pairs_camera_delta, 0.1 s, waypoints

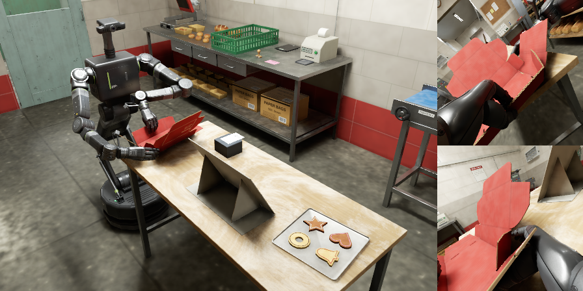R -393 26 2005, 37 -1 93, 93 7 -37, 96, tips 16 -12 123, 20 109 123, 4 106 125, -12 107 121, -28 103 103. L -416 -84 2186, 15 94 32, -48 -21 85, 0, tips 17 -37 123, 22 -52 126, 5 -48 123, -12 -48 122, -27 -50 109. Base. Camera 1879, -4 -86 -50

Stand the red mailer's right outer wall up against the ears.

R: position x=-12 y=-13 z=+16 rotation rx=+4.4 ry=+1.6 rz=+1.3 thumb thumb_x=+0 thumb_y=+0 thumb_z=+0 index index_x=+1 index_y=-4 index_z=+1 middle middle_x=+0 middle_y=+0 middle_z=+0 ring ring_x=+0 ring_y=+0 ring_z=+0 little little_x=+0 little_y=+1 little_z=-1 | L: position x=+10 y=+4 z=-11 rotation rx=+13.4 ry=-6.4 rz=+9.9 thumb thumb_x=+2 thumb_y=-31 thumb_z=-16 index index_x=-3 index_y=+22 index_z=-10 middle middle_x=+0 middle_y=+4 middle_z=-3 ring ring_x=+0 ring_y=+0 ring_z=+0 little little_x=+0 little_y=+0 little_z=+0 | base forward=+0 left=+0 turn_left=+0.0
